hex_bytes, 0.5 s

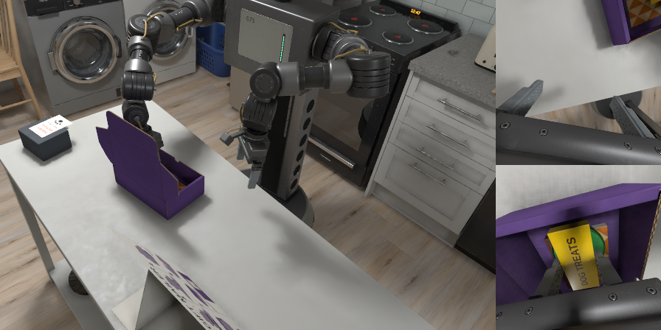R -238 871 962, 16 98 -13, 62 0 79, 49. L 56 757 869, -9 100 2, -28 -4 96, 110. Camera 918, 5 65 76, 100 -8 0

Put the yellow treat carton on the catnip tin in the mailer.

8027FE80C8008008006F580180180580080080069F
